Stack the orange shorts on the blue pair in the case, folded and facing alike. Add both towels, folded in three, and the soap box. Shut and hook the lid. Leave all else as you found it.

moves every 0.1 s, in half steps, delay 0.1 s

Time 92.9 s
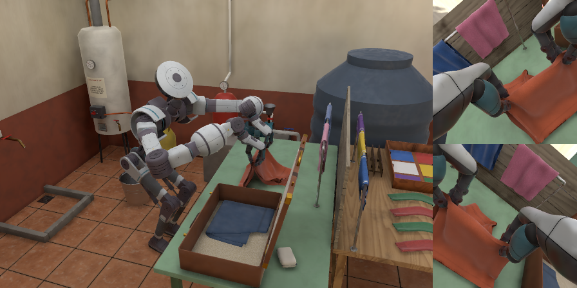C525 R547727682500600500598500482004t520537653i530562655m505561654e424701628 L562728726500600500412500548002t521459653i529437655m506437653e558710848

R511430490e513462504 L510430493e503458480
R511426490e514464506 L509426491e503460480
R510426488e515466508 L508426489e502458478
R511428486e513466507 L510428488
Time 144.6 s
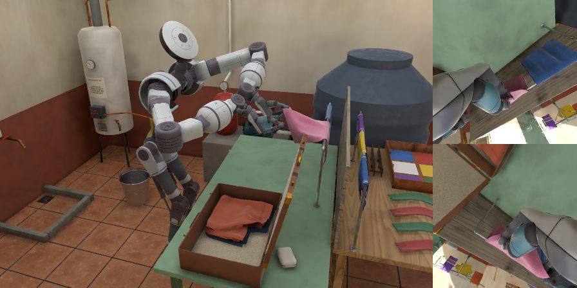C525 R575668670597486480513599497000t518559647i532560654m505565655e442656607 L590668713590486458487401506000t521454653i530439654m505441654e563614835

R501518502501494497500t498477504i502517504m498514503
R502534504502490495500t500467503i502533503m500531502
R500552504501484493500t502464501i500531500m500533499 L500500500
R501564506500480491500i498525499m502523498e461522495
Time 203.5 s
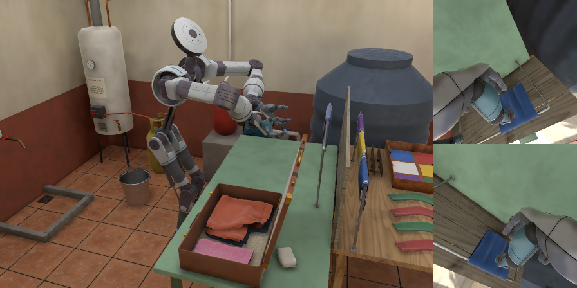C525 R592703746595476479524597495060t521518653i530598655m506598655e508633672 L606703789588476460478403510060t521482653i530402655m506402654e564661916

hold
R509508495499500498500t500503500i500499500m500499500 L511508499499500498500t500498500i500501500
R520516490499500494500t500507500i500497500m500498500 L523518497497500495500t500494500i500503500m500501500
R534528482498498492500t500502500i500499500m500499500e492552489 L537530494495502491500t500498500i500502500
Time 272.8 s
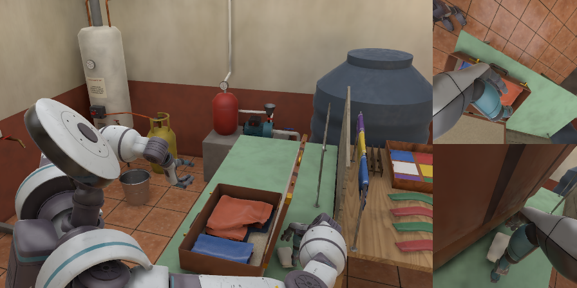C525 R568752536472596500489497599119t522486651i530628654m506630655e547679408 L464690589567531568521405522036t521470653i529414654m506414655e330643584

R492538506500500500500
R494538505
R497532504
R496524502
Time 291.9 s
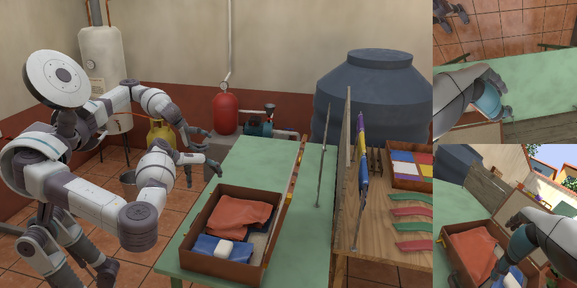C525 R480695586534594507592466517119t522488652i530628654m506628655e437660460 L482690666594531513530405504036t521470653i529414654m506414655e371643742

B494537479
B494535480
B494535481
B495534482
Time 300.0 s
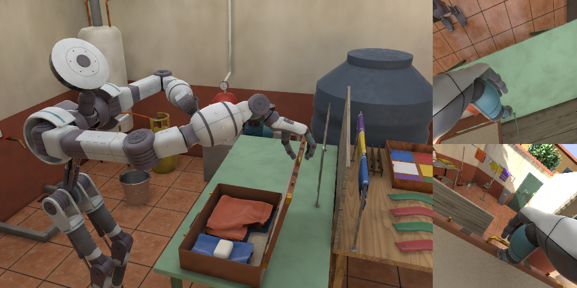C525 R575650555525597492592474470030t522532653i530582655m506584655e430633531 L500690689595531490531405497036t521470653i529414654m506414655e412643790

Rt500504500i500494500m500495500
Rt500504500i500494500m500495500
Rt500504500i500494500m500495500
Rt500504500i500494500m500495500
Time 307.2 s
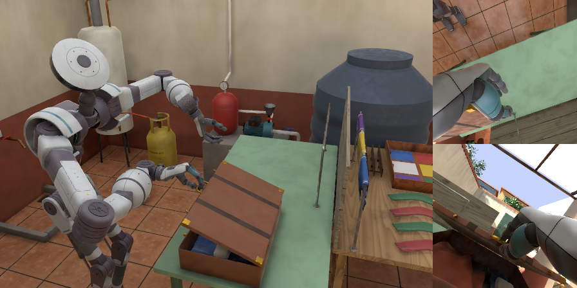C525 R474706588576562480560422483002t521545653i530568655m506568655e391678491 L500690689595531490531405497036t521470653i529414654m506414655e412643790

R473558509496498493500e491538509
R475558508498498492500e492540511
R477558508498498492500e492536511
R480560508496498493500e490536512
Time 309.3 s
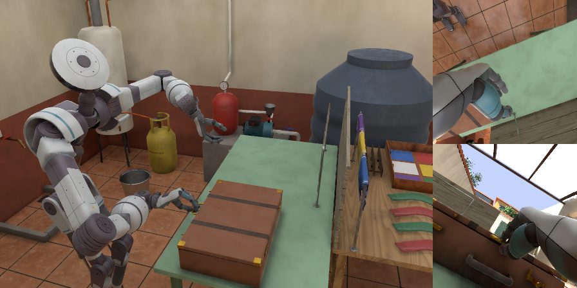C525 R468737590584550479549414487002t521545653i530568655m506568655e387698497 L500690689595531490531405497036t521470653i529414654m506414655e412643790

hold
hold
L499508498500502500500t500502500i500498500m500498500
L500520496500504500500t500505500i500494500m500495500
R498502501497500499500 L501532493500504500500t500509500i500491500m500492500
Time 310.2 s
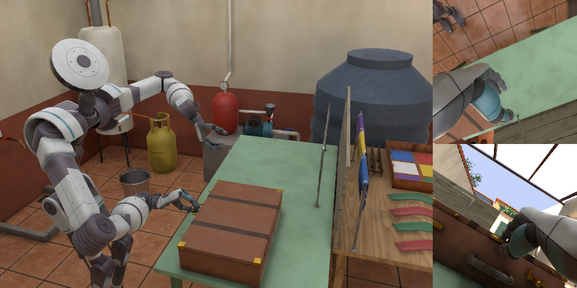C525 R468738590584550478548413487002t521545653i530568655m506568655e386699498 L500699686594530486530405496059t521482653i530402654m506402655e413645789

L496550479500510500500t500512500i500489500m500489500
L496548479500510500500t500512500i500489500m500489500
L493548479500510500500t500512500i500489500m500489500
L492544477500510500500t500511500i500490500m500489500
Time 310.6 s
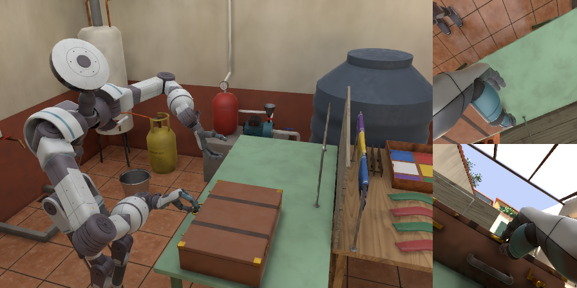C525 R468738590584550478548413487002t521545653i530568655m506568655e386699498 L499709682593530480529405494088t521496653i530388655m506388655e415647788

L492542477500510500500i500493500m500492500
Rt503512496i499488495 L492540475500510500500t500504500
L492540475499510498500e517506489
L489538474499508498500e521504484
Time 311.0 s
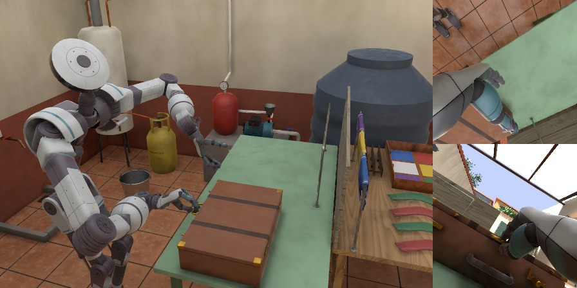C525 R468738590584550478548413487002t521545653i530567655m506568655e386699498 L498718676592530473528404492109t521507653i530377655m506377654e418649786

L488534472500506500500
L486534469
L486536469500504500500
L484534465
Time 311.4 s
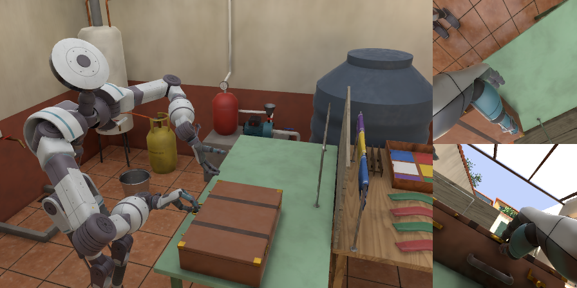C525 R468738590584550478548413488001t522546653i530567655m506567655e386699498 L496726670591529469528404491110t521508653i530377655m506377654e424651782

L483532464500504500500
L482530462500504500500
L481530463500504500500
L480528461499504498500
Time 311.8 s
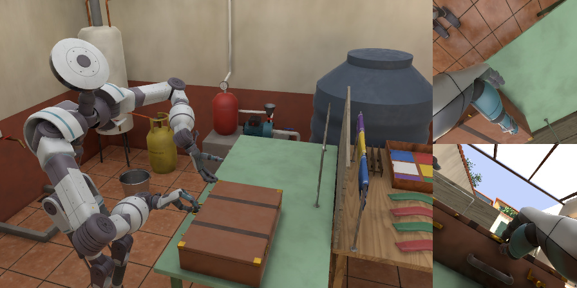C525 R468738590584550478548413488001t522546653i530567655m506567655e386699498 L493733663590529467527404490110t521508653i530377655m506377654e430655777

L479526459
L477524456500504500500
L475524457500504500500e535518464
L476522458e535516464
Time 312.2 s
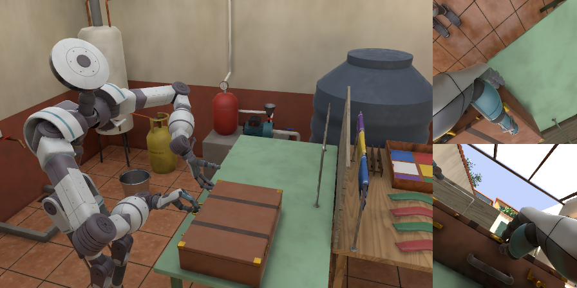C525 R468738590584550478548413488001t522546653i530567655m506567655e386699498 L488739654589528465526404489110t521508653i530377655m506377654e437660770

L478518462498504501500
L483512471
L487508480500502500500
L494504488
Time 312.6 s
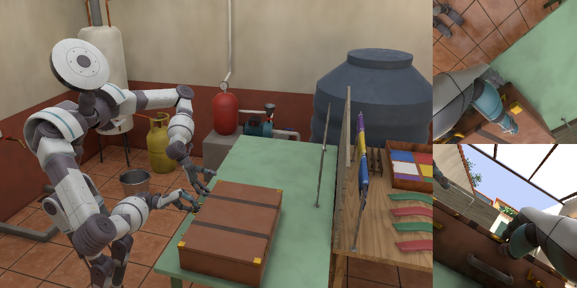C525 R468738590584550478548413488001t522546653i530567655m506567655e387699498 L484743646588528462526404489110t521508653i530377655m506377654e443663764

L497502495
Rt501511497
hold
hold
hold
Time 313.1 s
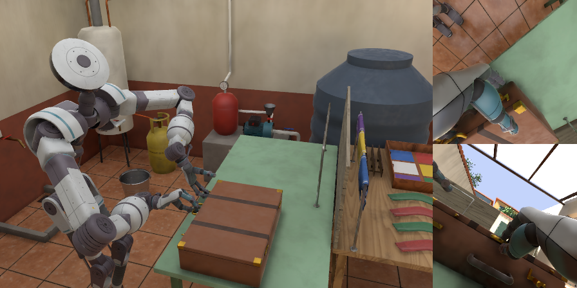C525 R468738590584550478548413488001t522546653i530567655m506567655e386699498 L483743645588528462526404489110t521508653i530377655m506377654e444664762

L502500499
L504498498500498500500
L504498495500496500500
L508498494500494500500
L510500493500494500500
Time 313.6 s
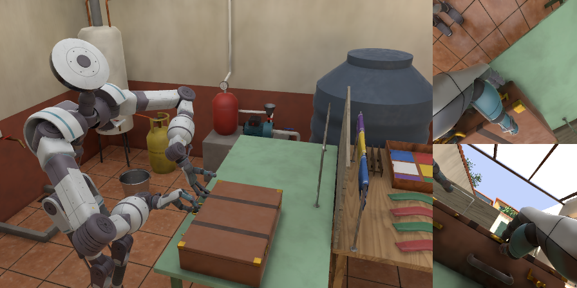C525 R468738590584550478548413488001t522546653i530567655m506567655e386699498 L484743644589528464526404490110t521508653i530377655m506377654e445664762

L510498493499494498500
L510498493499494498500
L510498493500494500500
L509496491500494500500
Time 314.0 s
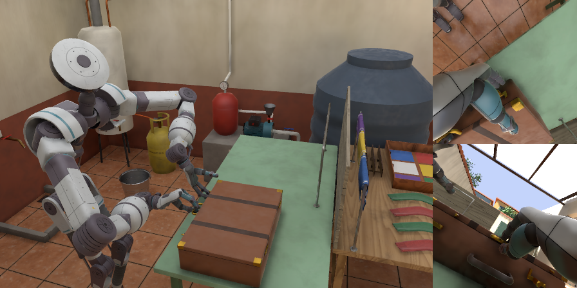C525 R468738590584550478548413488001t522546653i530567655m506567655e386699498 L487743642591528468526404491110t521508653i530377655m506377654e447665758

L508494494500496500500
L504490498
L502484504
L500482504
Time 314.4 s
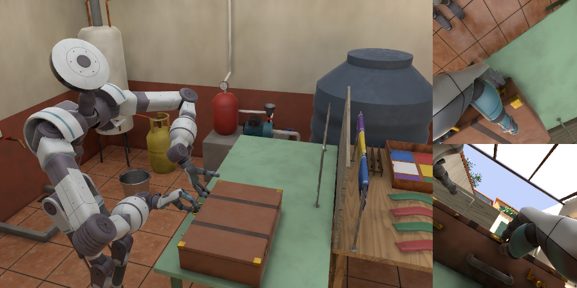C525 R468738590584550478548413488001t522546653i530567655m506567655e386699498 L488741642591528470526404491110t521508653i530377655m506377654e448665757

L501482506
L500484504
L499482503
L500482500
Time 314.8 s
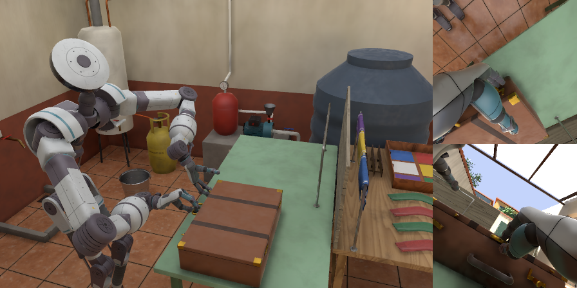C525 R468738590584550478548413488001t522546653i530567655m506567655e386699498 L488737643591528470526404491111t521508653i530377655m506376654e448663758

L499480498
L498482496m500502500
L498482496
L497484495
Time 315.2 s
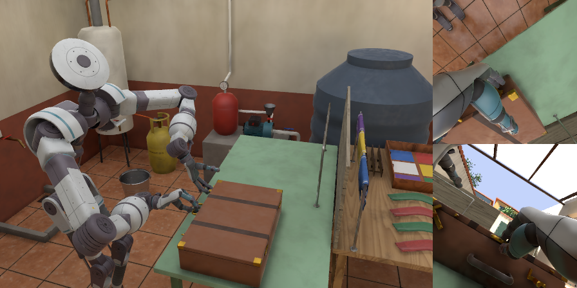C525 R468738590584550478548413488001t522546653i530567655m506567655e386699498 L488734642591528470526404491111t521508653i530377655m506376654e448662758

L496482493
L495484491
L497484490m500502501
L496486488e511490487
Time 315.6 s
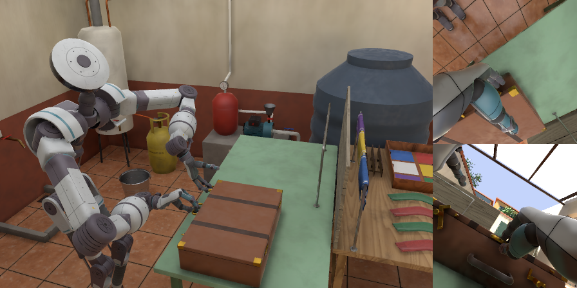C525 R468738590584550478548413488001t522546653i530567655m506567655e386699498 L487731641591528470526404491110t521508653i530377655m506377654e448661758

L496486488
L496490488
L495492491
L495492491
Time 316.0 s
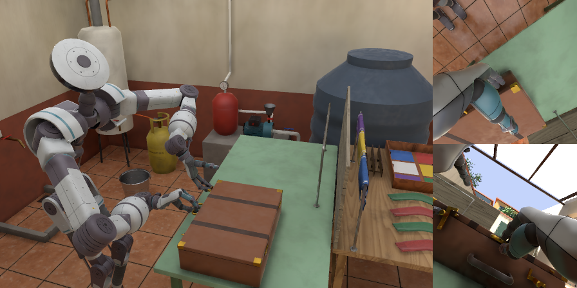C525 R468738590584550478548413488001t522546653i530567655m506567655e387699498 L487729638591528470526404491110t521508653i530377655m506378655e450659755

L496494493m499500499
hold
hold
hold
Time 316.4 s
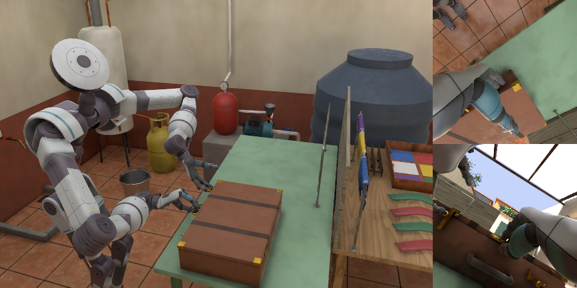C525 R468738590584550478548413488001t522546653i530567655m506567655e387699498 L486728637591528470526404491110t521508653i530377655m506378654e451659754

Lm499499500
hold
Lm500499500
L497498499m500499500
hold
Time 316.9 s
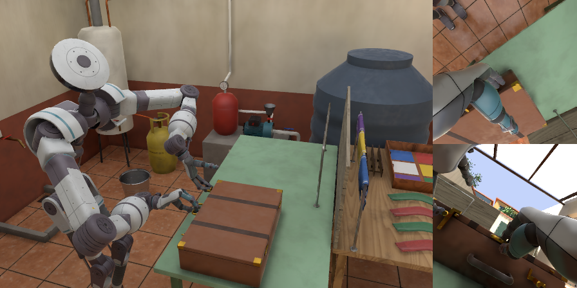C525 R468738590584550478548413488001t522546653i530567655m506567655e387699498 L486728637591528470526404491110t521508653i530377655m506377654e451659754

Lm500499500
L498500501m500499500
hold
L499500498
L498498496
L497496495
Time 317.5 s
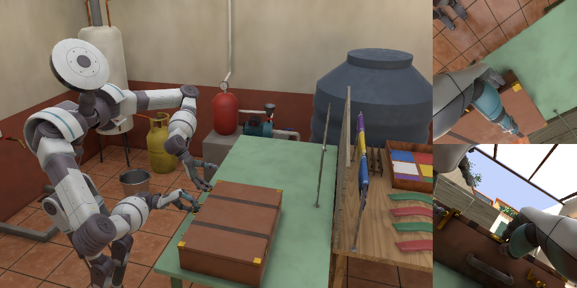C525 R468738590584550478548413488001t522546653i530567655m506567655e387699498 L486728637591528470526404491111t521508653i530377655m506376654e452659754

L497496495
L497498495
L497498495
hold
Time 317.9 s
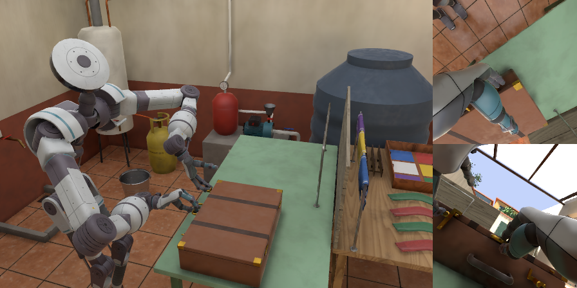C525 R468738590584550478548413488001t522546653i530567655m506567655e387699498 L486727636591528470526404491111t521508653i530377655m507376654e452659753

Lm498501500
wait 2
Rt501505499i500494498 L498498505m497501500
Rt501500500i500499500m500499500 L498498510
R496500500t500499500i500501500m500501500 L498498514m497502501
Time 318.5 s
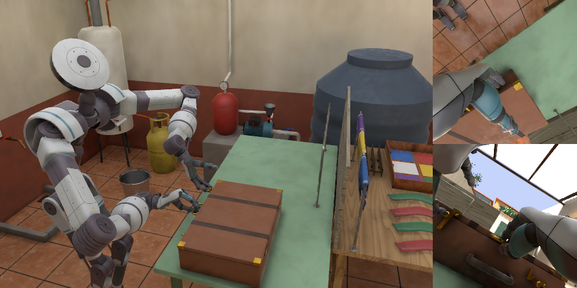C525 R468738590584550478548413488002t522545653i530567655m506567655e387699498 L486727637591528470526404491111t521508653i530377655m506376654e452659754

R496498500 L499498516
R494496501t500500499i500500499m500502499 L499498516m501500500
R488494504t500500499i500500499 L497498515
R482492505t500496499i500505499m500505499 L497496520
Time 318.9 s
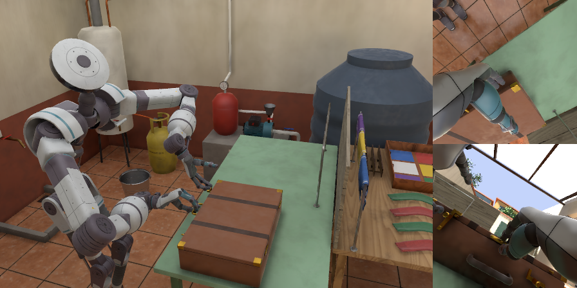C525 R468737590584550478548413488006t522542653i530570655m506569655e386699497 L486727639591528470526404491110t521508653i530377655m504378655e450659756

R479488507t500492500i500510499m500511500e485510497 L496492527
R477486508499500498500t500488501i500514500m500514500e478516496 L496490531m501500500
R478486505t500489500i500512500m500512500e478518496 L498490535
R485490501501500497500t500489500i500510500m500510500 L501490533500498500500
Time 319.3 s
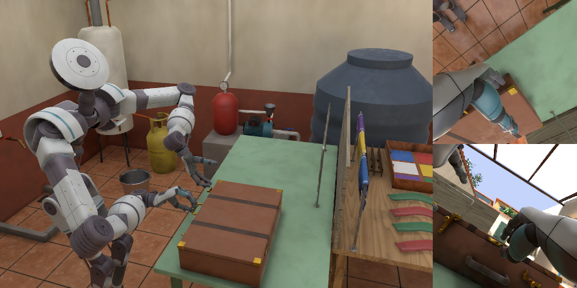C525 R464735591584550478548413488024t521535653i530579654m506580654e384700497 L485725644591527470526404491110t521508653i530377655m505377655e446657762

R494492497501500497500t500489500i500509500m500509500 L506488533
R497494490t500489500i500510500m500510500 L509488531500498500500
R496494484499500498500t500489500i500511500m500511500 L509488531
R493494479t500489500i500511500m500511500 L508486532500496500500
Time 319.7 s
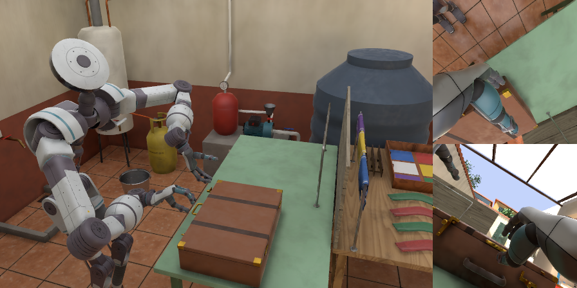C525 R461733591585548478547412488050t521522653i530592654m506592654e381702496 L486723651591528471526404492110t521508653i530377655m506377655e440655768

R492494475499500498500t500488500i500511500m500511500 L507486530
R490496472t500488500i500511500m500511500e480484479 L508486532500496500500
R490496467499502498500t500488500i500511500m500511500e480482479 L509486531
R491496466t500489500i500511500m500511500e477482478 L509486531501496502500
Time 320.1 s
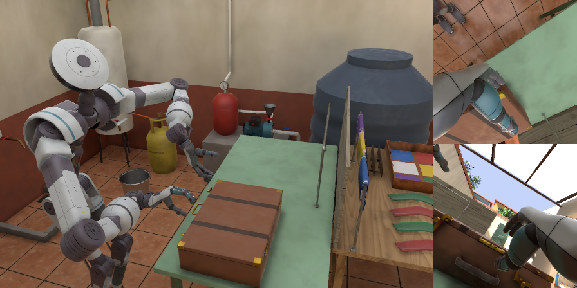C525 R460732586585547478546412488078t521508653i530606654m506606654e377699492 L487720658592528473527404492110t521508653i530377655m506377655e434653774

R490496464t500489500i500511500m500511500e474484475 L509488531
R489496465501500497500t500491500i500509500m500510500e474484475 L509486531500496500500
R490498467t500495500i500506500e473484478 L508486532
R491498469499502498500t500499500e475486482 L509482529500496500500
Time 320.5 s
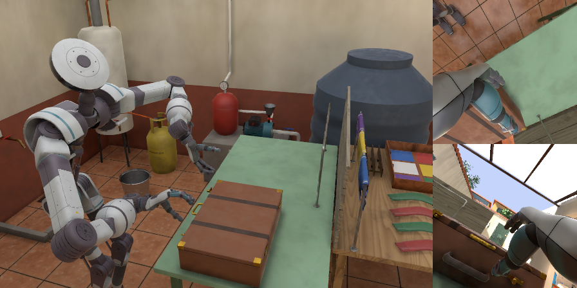C525 R458731578586546477545411488106t521494653i530620654m506620655e372695487 L489718665592529475528404493110t521508653i530377655m506377655e429651779

R491500471e477486482 L509484531
R493502474 L509486531
R494502476499500498500 L509484531500496500500
R495506478 L509482531
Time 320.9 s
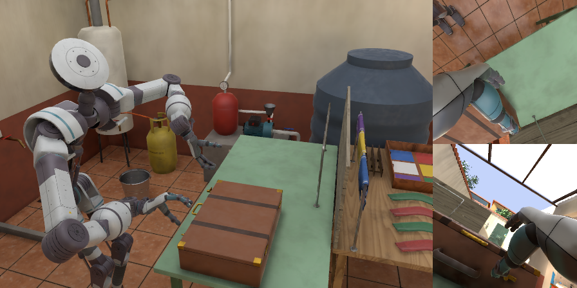C525 R456731572586546476544411488110t521493653i530623654m506623654e367693483 L491714671593529476528404493110t521508653i530377655m506377655e423649783

R497510477499500498500 L509482531500496500500
R500512478 L509482531
R500516478 L509484531500496500500
R500520478499500498500e490496494 L509482531
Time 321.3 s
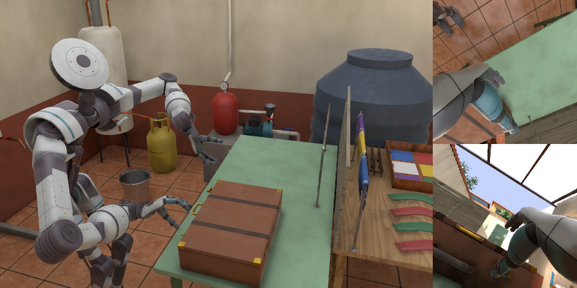C525 R455733568586544476543410489110t521493653i530623654m506623654e363691481 L493711677593529479528404494110t521508653i530377655m506377655e417648787

R500522478e494496497 L509482531500496500500
R502524478501500497500 L511482530
R503524480 L510482528502496499500
R504524482 L508482528
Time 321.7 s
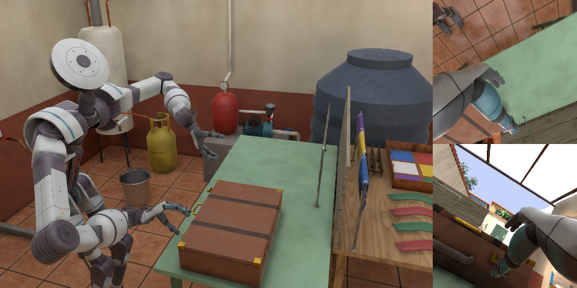C525 R455737563587543476542410489110t521493653i530623654m506623654e361691480 L495707684594529481528404495110t521508653i530377655m506377655e411647790

R502522483 L508482525500498500500
R502520486499500498500 L507486521
R500514491 L506490515500498500500
hold
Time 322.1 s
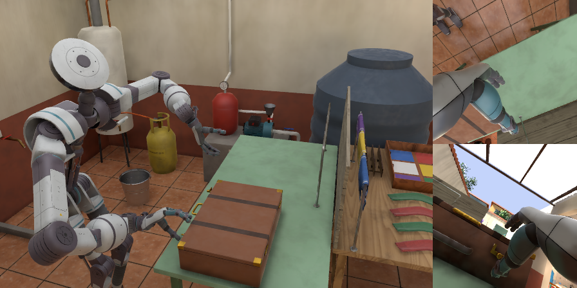C525 R456742559588542476540409489110t521493653i530623654m506623654e359692480 L497703690594529482529404495110t521508653i530377655m506377655e406646793

hold
hold
hold
R502500499
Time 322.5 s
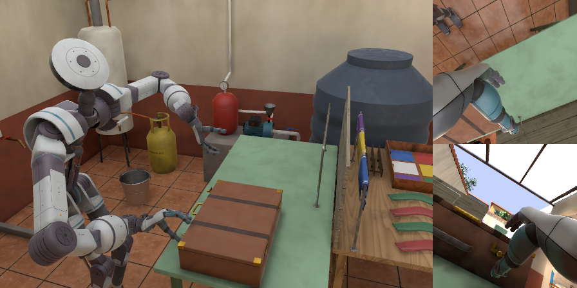C525 R456742559588542476540409489110t521493653i530623654m506623654e359692480 L497703690594529483529404495110t521508653i530377655m506377655e406646793

R504500498499502498500
R505500497498502496500
R508500498498500496500e511500503
R510500497498500496500e511498503
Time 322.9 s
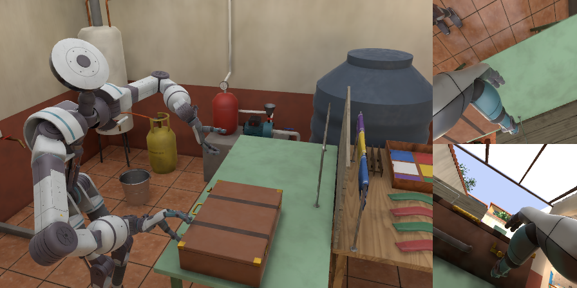C525 R457742559588540475539409489110t521493653i530623654m506623654e359692480 L497703690594529483529404495110t521508653i530377655m506377655e406646793

R510498497499500494500e509502504
R510498497499502494500e507504505
R510500497499502494500
R512498496499502494500
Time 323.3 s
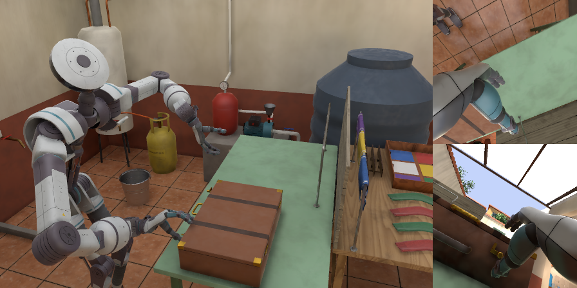C525 R459742558590536474535407490110t521493653i530623654m506623654e362693481 L497703690594529483528404495110t521508653i530377655m506377655e406646793

R509500495497500495500
R509496495498500496500
R508494498498500496500
R506488499
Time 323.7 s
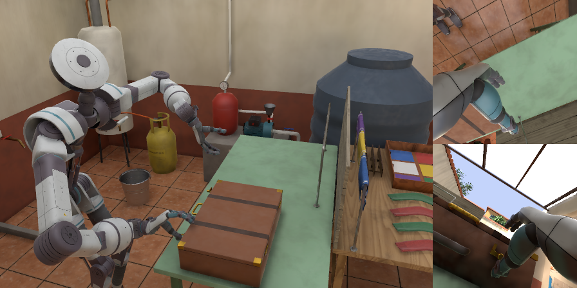C525 R461741557591533474532406491110t521493653i530623654m506623654e362693481 L497703690594529483529404495110t521508653i530377655m506377655e406646793

R505486502
R504482503
R503484505
R503482505
